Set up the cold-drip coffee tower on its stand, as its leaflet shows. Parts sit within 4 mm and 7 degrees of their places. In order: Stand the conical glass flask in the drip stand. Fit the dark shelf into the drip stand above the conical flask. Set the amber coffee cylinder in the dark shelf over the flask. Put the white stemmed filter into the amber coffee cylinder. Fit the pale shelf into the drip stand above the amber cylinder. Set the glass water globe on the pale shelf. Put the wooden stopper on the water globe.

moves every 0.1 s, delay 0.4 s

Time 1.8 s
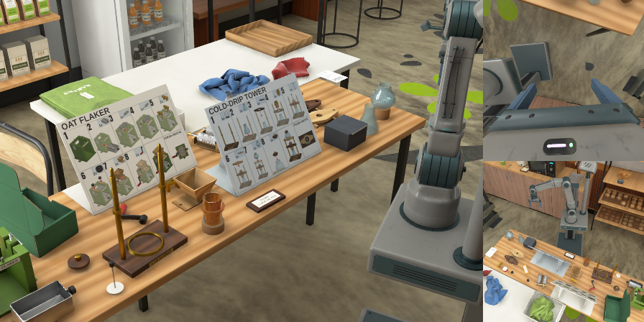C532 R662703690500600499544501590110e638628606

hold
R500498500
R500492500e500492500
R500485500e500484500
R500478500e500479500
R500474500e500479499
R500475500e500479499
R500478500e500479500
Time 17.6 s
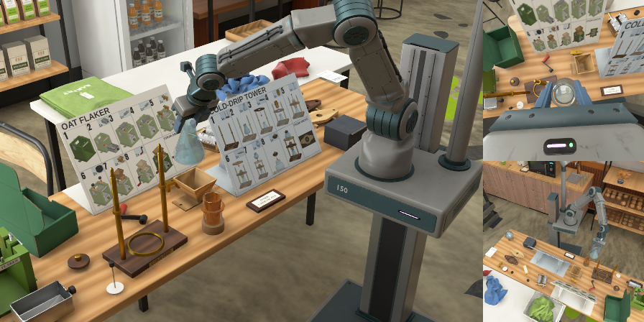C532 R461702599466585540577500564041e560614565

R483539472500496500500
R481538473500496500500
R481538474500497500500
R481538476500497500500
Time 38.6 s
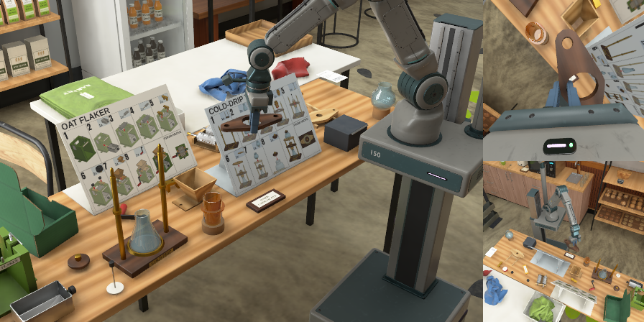C532 R505719630493600499487500599013e585610637

B562497452
B555497457
B546498464
B537499473
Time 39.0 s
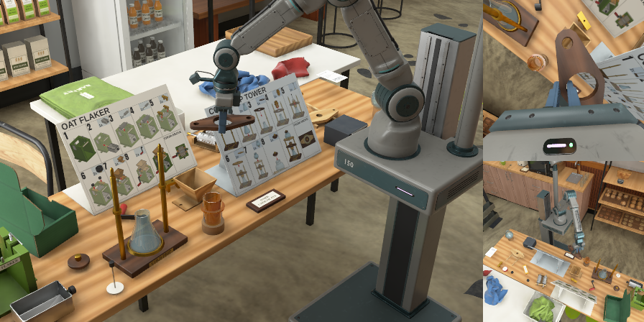C532 R482719631493600501502500600013e562610626

B526499482
B514499490
R502499500
R502499500
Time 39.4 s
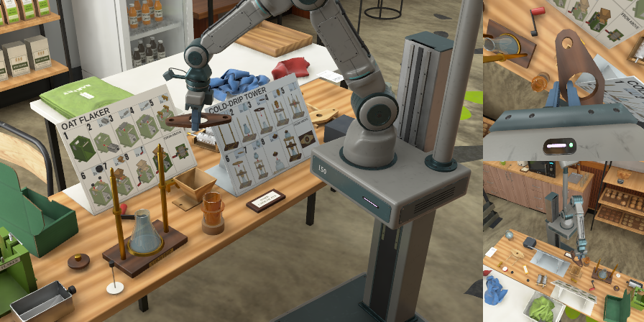C532 R464719635493600501515500599013e542610619

hold
hold
hold
hold
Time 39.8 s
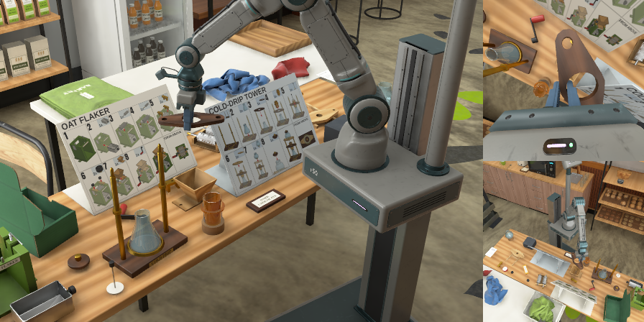C532 R460719635493600502517500599013e536610617

R494497493500496500500 B500500500
R487494484500492500500
R478491474500488500500
R473489467500485500500
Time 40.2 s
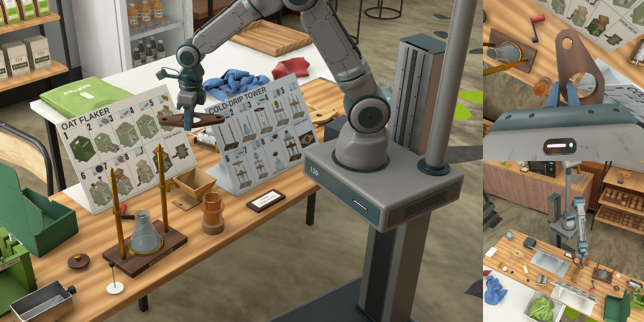C532 R460719635493600502517500599013e536610617

R470487464500483500500
R469487462500482500500
R469487462500482500500
R469487460500482500500
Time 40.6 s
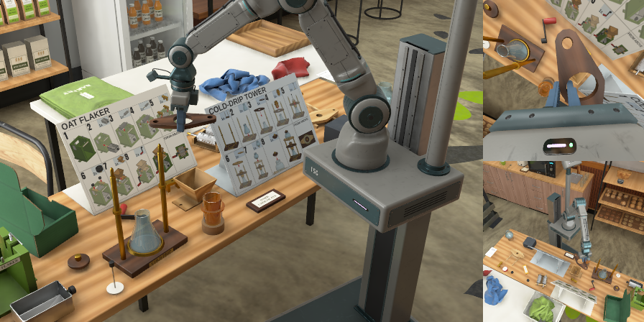C532 R454717627493600501504500600013e534611616

R471487460500482501500
R472488460500482501500
R475489461500482500500
R477490463500484500500
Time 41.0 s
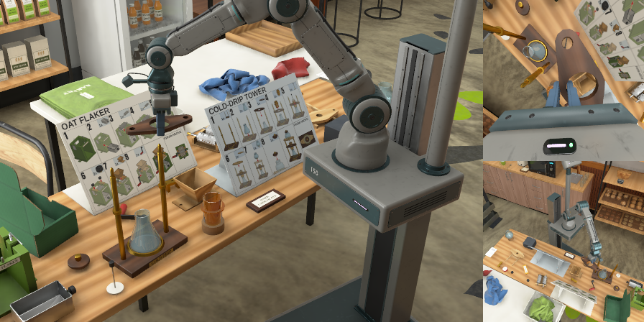C532 R441711611494600499478500597013e527616612

R482493470499488501500
R488495480499492501500
R495497491500495500500
hold
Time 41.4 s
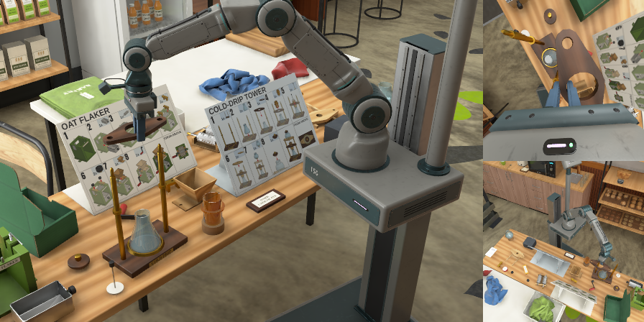C532 R430706594494600497453500588013e519623607

R500500500
hold
hold
R505500492
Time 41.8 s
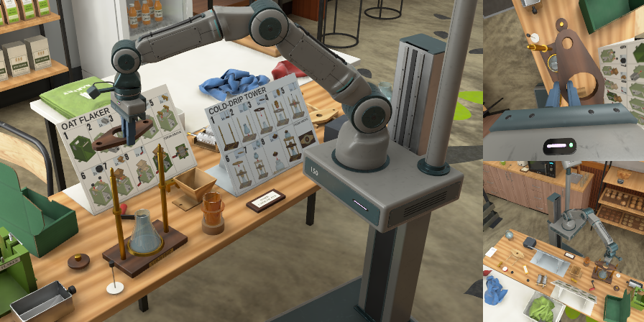C532 R426705586495600496443500582013e515628604

R511500483500501500500
R515501476
R516501474
R516502474500501500500
R516504475
R511510484
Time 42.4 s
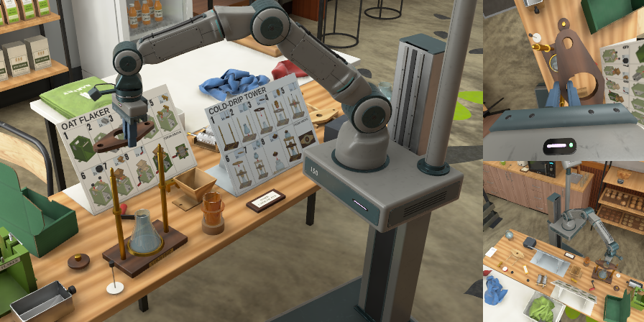C532 R428705583494600496444500583013e516627603

R504516493
R500520499
R500517499
R501510499
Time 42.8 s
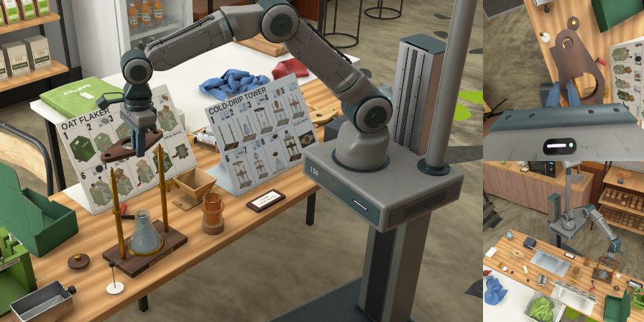C532 R435706572494600496445500584013e520624598

hold
hold
hold
R500500500
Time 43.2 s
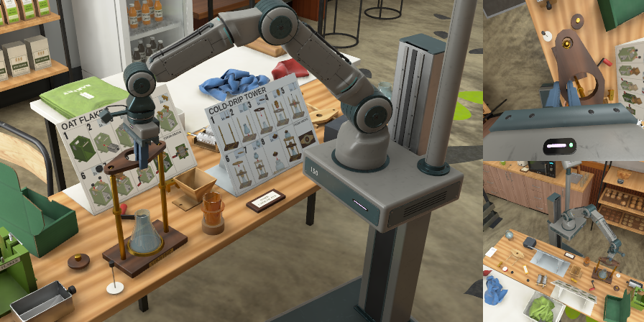C532 R436713570495600496445500583013e519625597

R500502501
R500504501
R500505500
R500504500
R500504500
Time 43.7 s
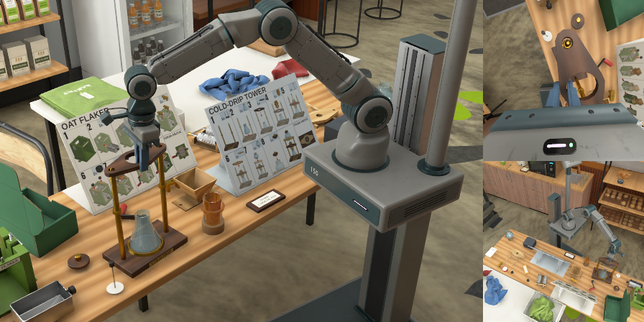C532 R436714570494600496445500583013e519625597

R500503501
hold
hold
hold
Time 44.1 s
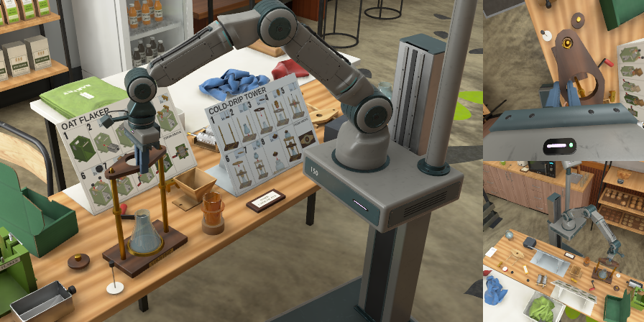C532 R436716570494600496445500583013e519626597

R501509500
R500518500
R500525499
R500527500
R500529500
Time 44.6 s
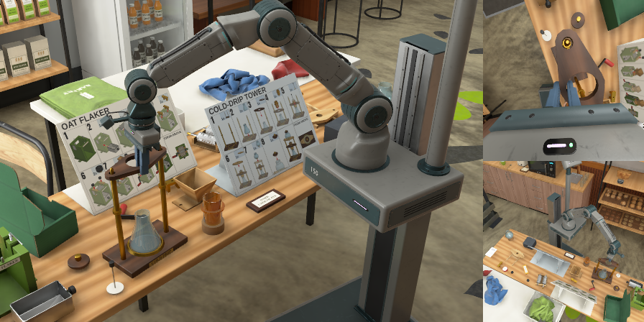C532 R436717571494600496445500584013e518626597

R500528500
R500528500
R500526499
R500521499
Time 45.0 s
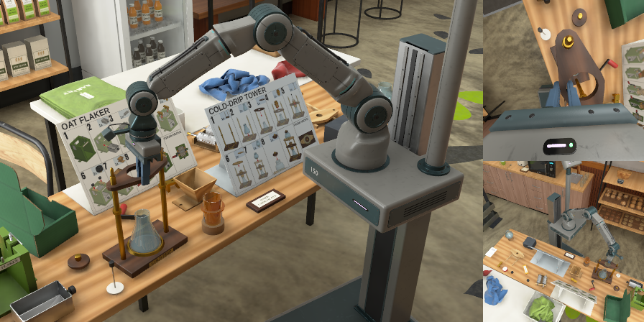C532 R436726570495600496445500583013e516629596

R500514500
R500507500
hold
hold
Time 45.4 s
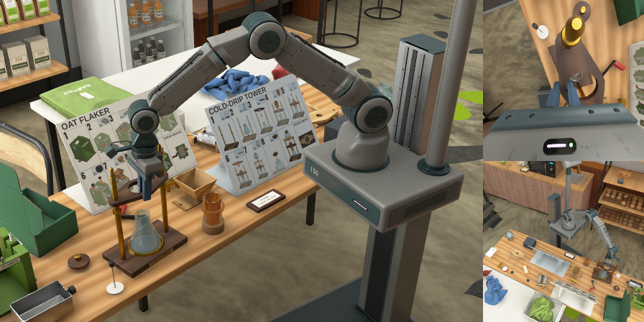C532 R436739570495600496445500583013e512634595

R500500500500500500519
hold
R500500500499500500500
hold
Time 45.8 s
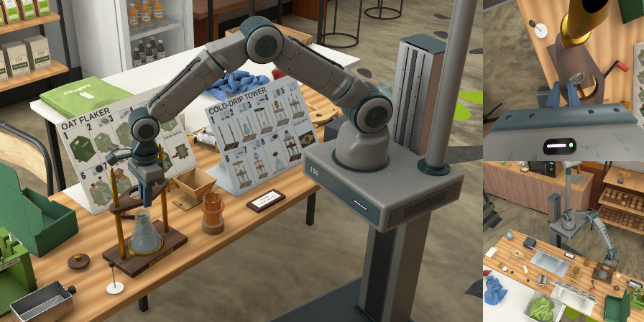C532 R436742570495600497445500583013e511636595

hold
hold
hold
hold
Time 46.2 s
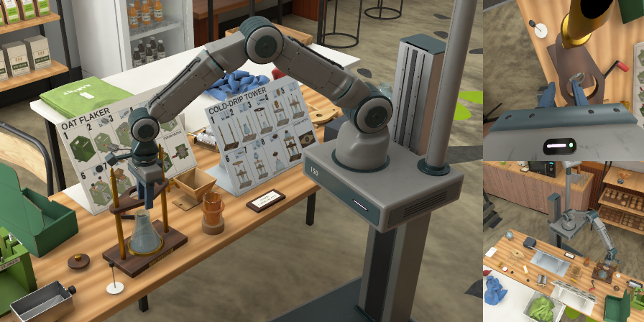C532 R436742570495600497445500583032e511636595

R500489500
R501478500501500500500
R507470500
R515469501501502500500
R529470505500504499500
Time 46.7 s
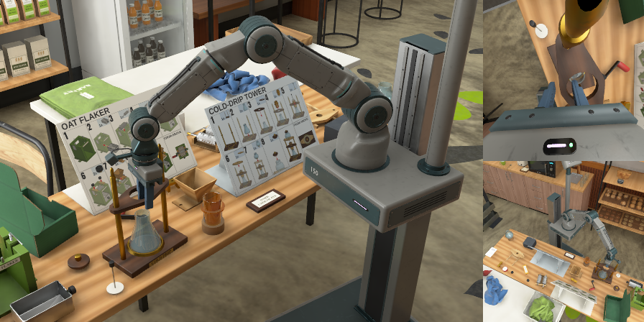C532 R436742570495600496445500583032e511636595

R542475510501506498531
R548488517501508498500
R548502523501508498540
R544515529501508498521
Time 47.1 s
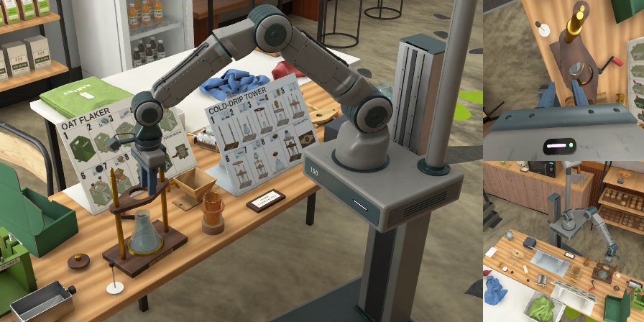C532 R440730571494600497447499585032e516629595

R540522532501508498500
R536528534500509498500
R531530535500509498500
R527531535501508498500
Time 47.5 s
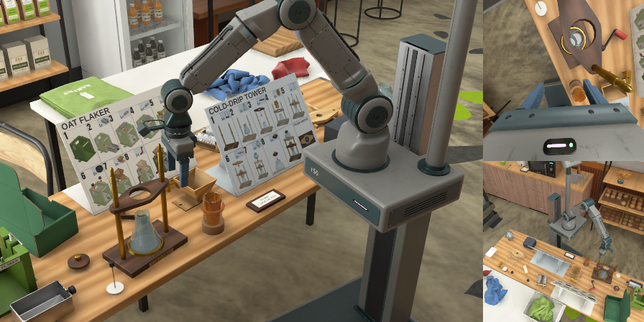C532 R460726579496600499456500590085e530616599

R524530532501507498500
R518524525500506499500
R512516518500504499500
R506508509
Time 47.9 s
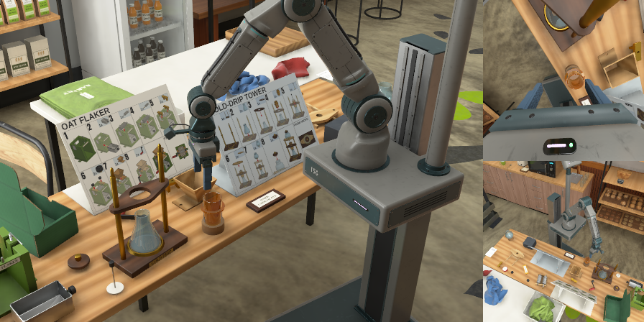C532 R474738594498600500468500595085e533612603

hold
R500500500
hold
hold
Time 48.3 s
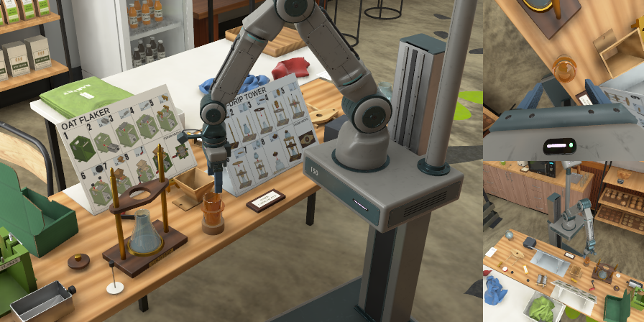C532 R481747603500600500475500597085e530614607

hold
R498510500
R497522500500500501500
R495532500
R495536500
R496532499
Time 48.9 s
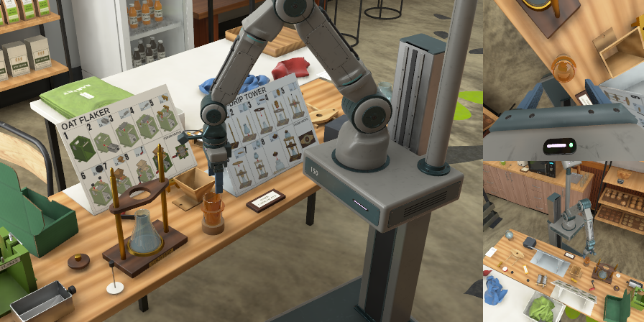C532 R481747604500600500475500597085e530614607

R497524499
R498512499
R499504500
hold
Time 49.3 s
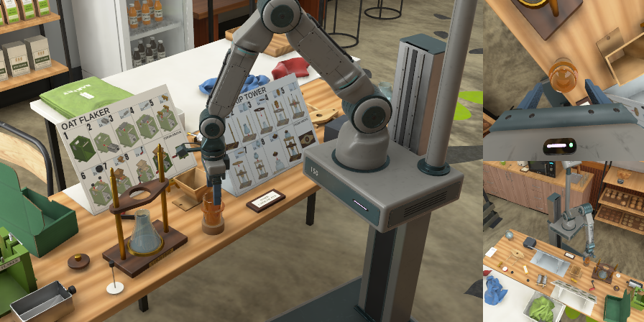C532 R479759604500600500475500597085e521622606

hold
R500499500500501500460
R500499500500500500460
R500500500499500500460
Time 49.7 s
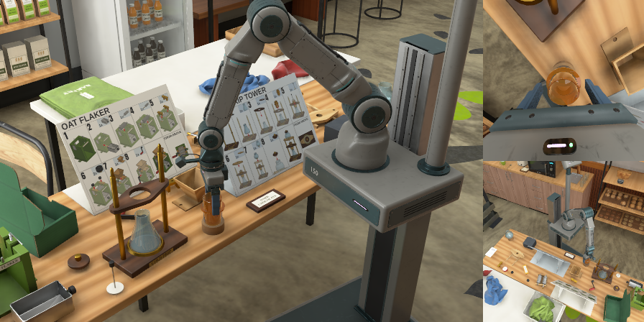C532 R478766603500600500475500597085e516626606

R500500500500500500460
R500500500500500500490
R500500500500500500490
R500500500500500500490
hold
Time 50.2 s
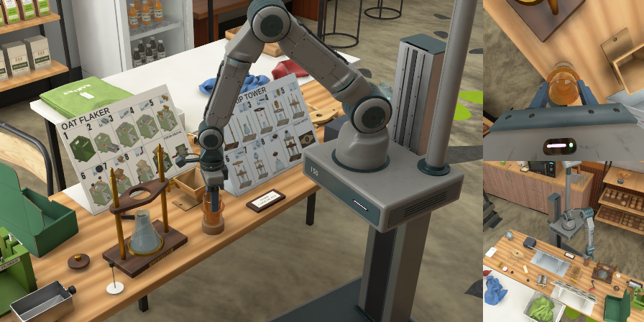C532 R478766603500600500475500597055e516626606

hold
R500490500
R500480500
R501470500
R500466499
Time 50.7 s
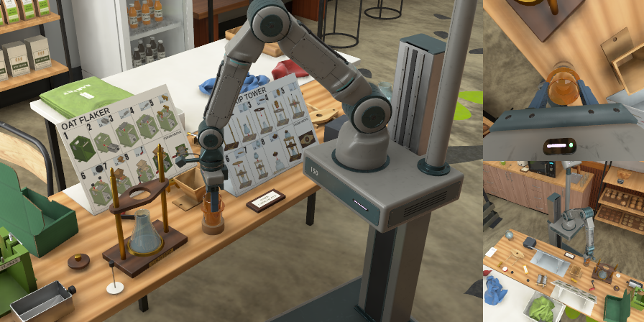C532 R478766603500600500475500597055e516626606

R497464494
R493464488
R487462481
R483460475
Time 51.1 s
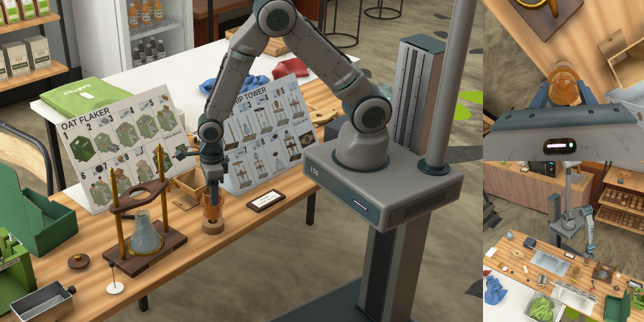C532 R478759603499600500475500597055e521621606

R480460473
R479461472
R476463471
R474464471
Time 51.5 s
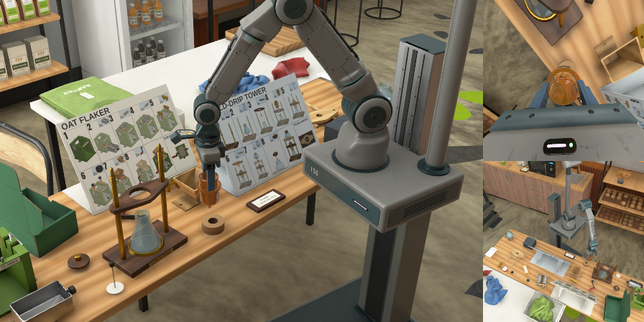C532 R475743599500600500475500597055e530614605

R470467473
R466469476
R460474482
R456479489
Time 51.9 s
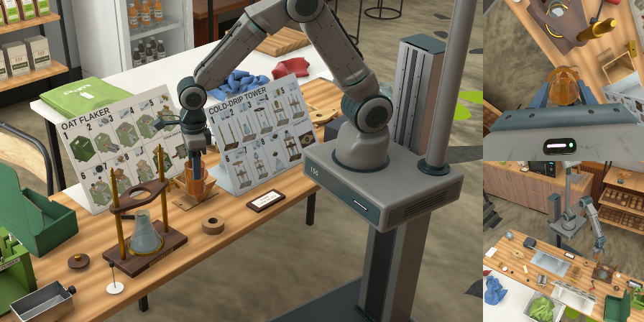C532 R466726586500600500475500597055e535612601

R454488499
R456496506
R465501508500501500500
R476503507
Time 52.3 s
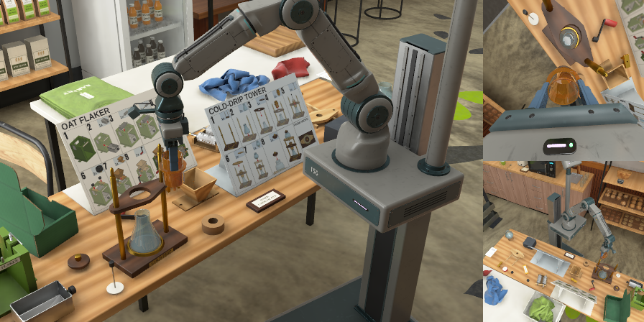C532 R452713576500600500475500597055e530616597

R489502504
hold
R500499500
hold
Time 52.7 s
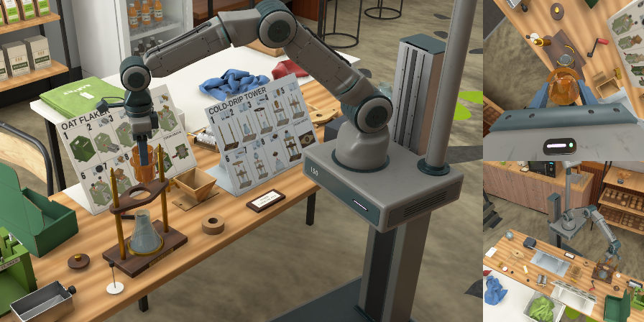C532 R434711577500600500476500597055e518627596

hold
hold
R500509499499500500500
R498518499
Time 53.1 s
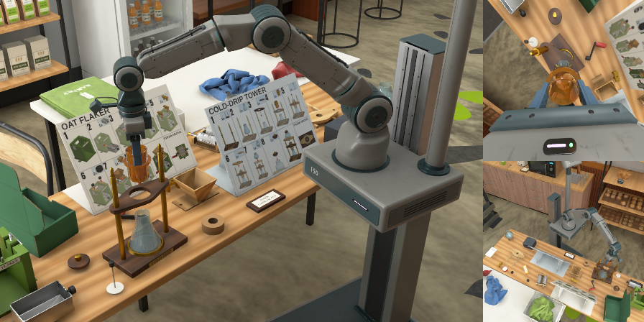C532 R432711578500600500476500597055e515629596

R498526499
R499527499
R501528500
R500529500
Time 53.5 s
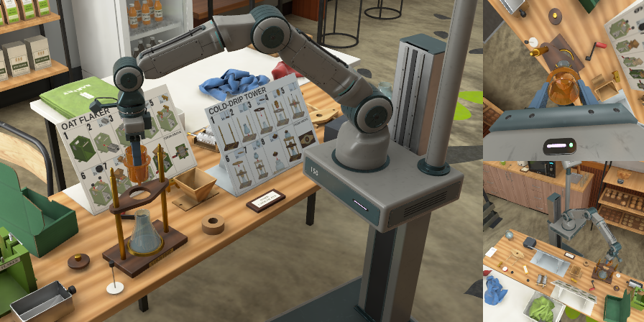C532 R431713578500600500476500597055e515630596

R499528500
R499533500
R499538499
R498540499
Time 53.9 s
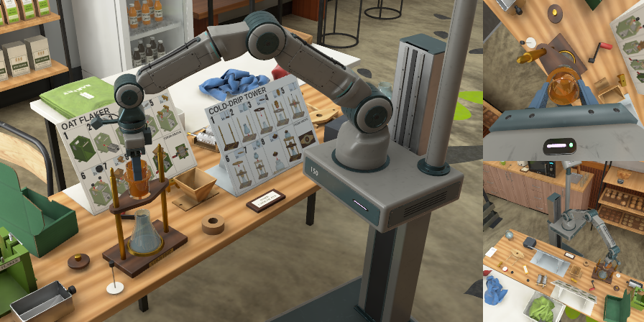C532 R431724577500600500476501597055e512634595

R494504498500500499500
hold
hold
hold
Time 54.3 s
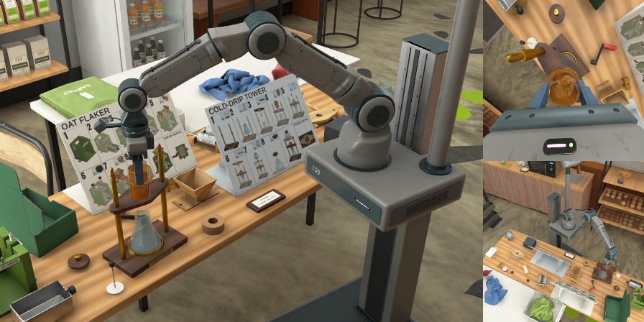C532 R432727578498600495475504597055e511634597

hold
hold
R499504498
R499503498
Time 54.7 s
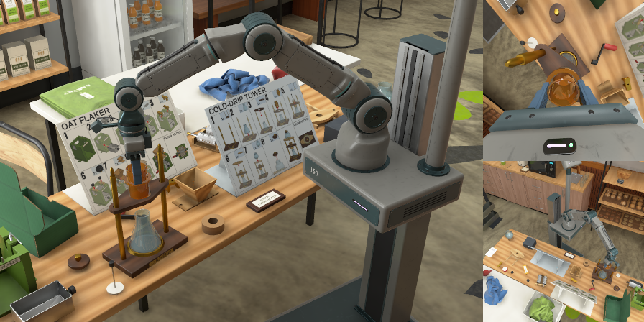C532 R430726578500600495475505597055e511635597

R500502499
hold
R500501500
R500498499502500500500
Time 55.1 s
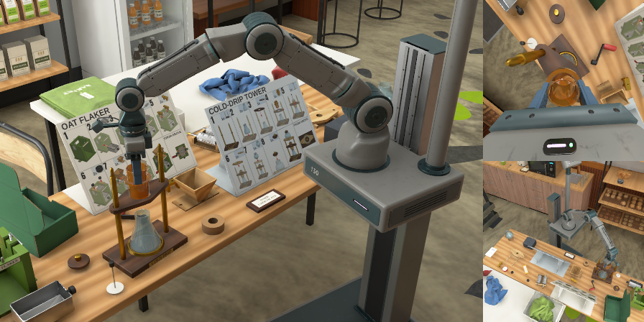C532 R431726578500600495475504597055e511634597

R501495499505500500500
R501494499
R501496500502500500500
hold
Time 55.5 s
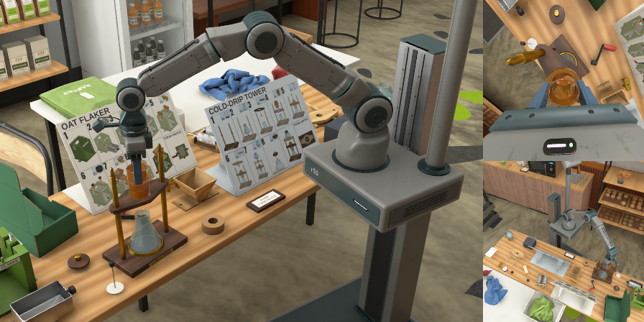C532 R431726578499600495475505597055e511634598

hold
hold
hold
R500501500
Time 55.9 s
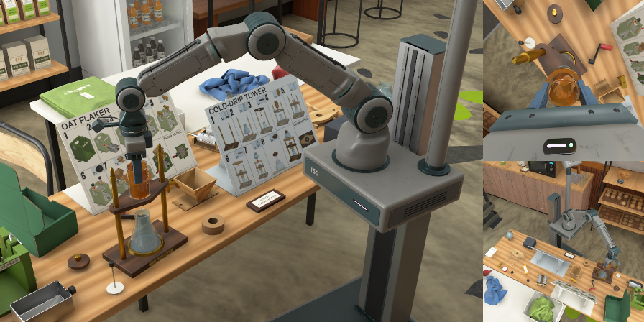C532 R431725578499600500475500597055e512633595

R500503500
R500505500
R500505500
R500505500
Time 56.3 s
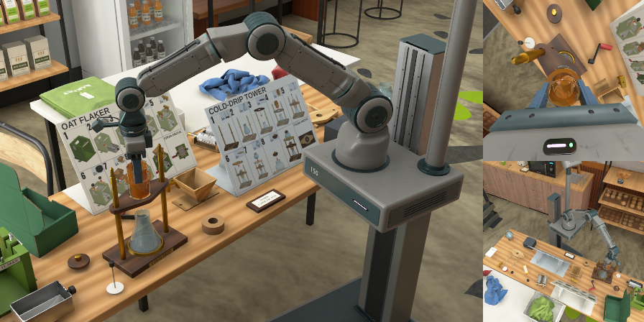C532 R431725578499600500475500597055e512633595

R500505499
R500506499
R501506499
R501505500
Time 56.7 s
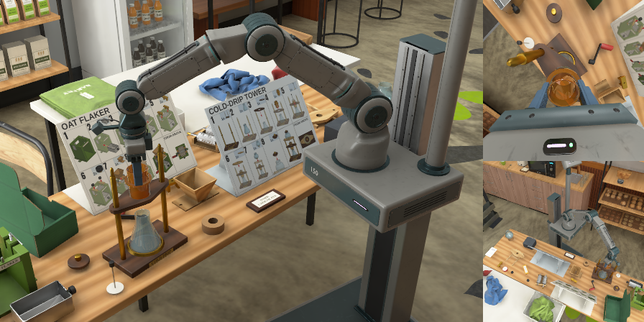C532 R431727578499600500475500597055e512634595

R500504500
R500504500
R500505500
R500505500
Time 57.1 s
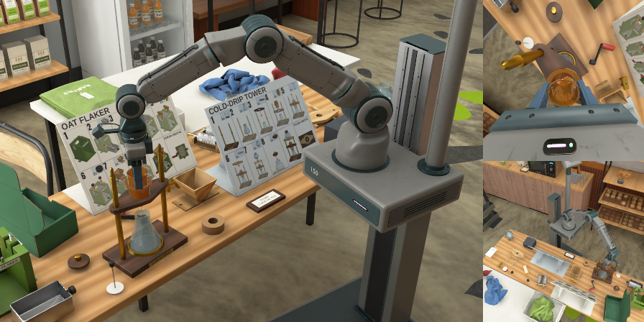C532 R431729577499600500475500597055e511635595

R500505500
R500504500
R500504500
R500505500
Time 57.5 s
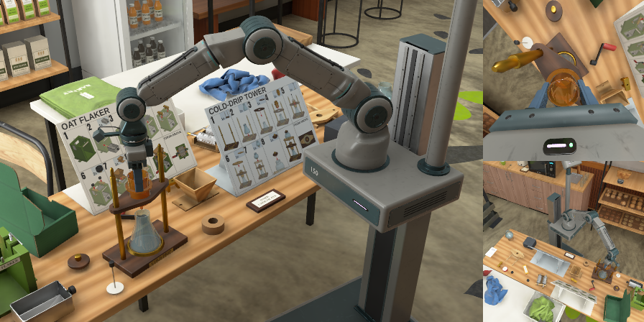C532 R431732577499600500475500597055e511636595

R500505500
R500505500
R500505500
R500505500
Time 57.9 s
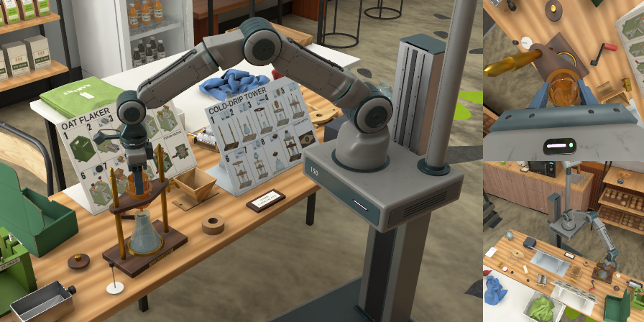C532 R431734577499600500475500597055e510637595

R500505500
R500505500
R500505500
R500499500
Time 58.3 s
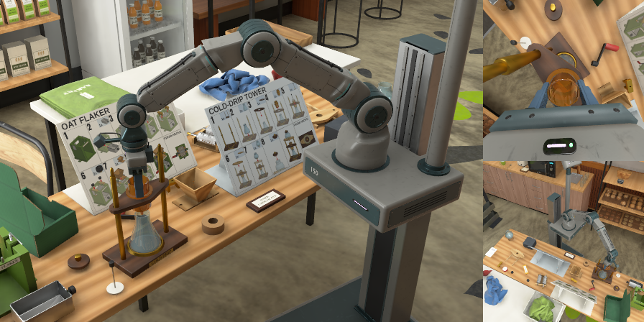C532 R431736577499600500475500597055e509638594

hold
hold
hold
hold
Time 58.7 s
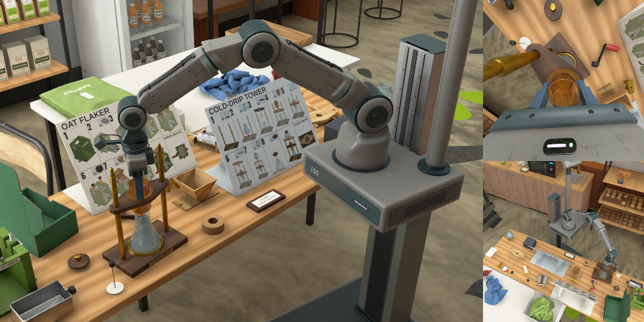C532 R431737577499600500475500597055e509638594

hold
R500500501500500500519
hold
hold
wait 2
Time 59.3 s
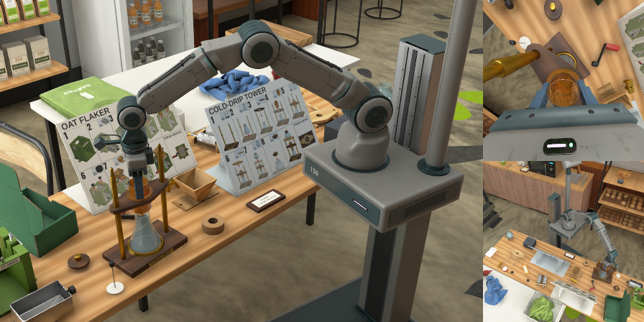C532 R431737577499600500475500597055e509638594

hold
R501490500
R501479500
R501471499
R500470495499501501500
R499471481499505504500
